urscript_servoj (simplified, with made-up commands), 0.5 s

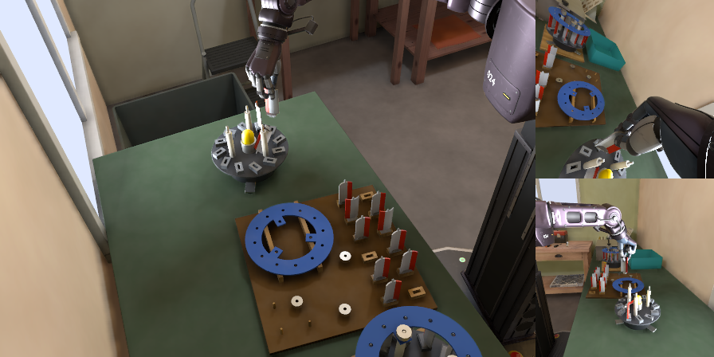R joints 93 56 -92 90 105 -55 -22, 554 -193 1138, 2 2 -100, 62 79 2, 0, tips 12 32 104, 19 43 106, 5 45 105, -8 35 49, -18 34 45. Torso joints 790. Base. Camera 669 730 1853, -6 -68 -73, -98 18 -9
servoj([1.6194, 0.9693, -1.5977, 1.5652, 1.8299, -0.9514, -0.3826])
rq_move(255)
set_thumb([0.012, 0.032, 0.104])
set_index([0.019, 0.043, 0.106])
set_middle([0.005, 0.045, 0.105])
set_ring([-0.008, 0.035, 0.049])
set_little([-0.018, 0.034, 0.045])
set_torso([0.790])
set_base([0.000, 0.000, 0.0000])

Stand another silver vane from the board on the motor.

servoj([1.5743, 0.9698, -1.5306, 1.1822, 1.8585, -0.9962, -0.5152])
set_thumb([0.014, 0.039, 0.102])
set_index([0.020, 0.043, 0.105])
set_middle([0.005, 0.043, 0.104])
set_ring([-0.008, 0.034, 0.050])
set_base([0.000, 0.000, -0.0001])
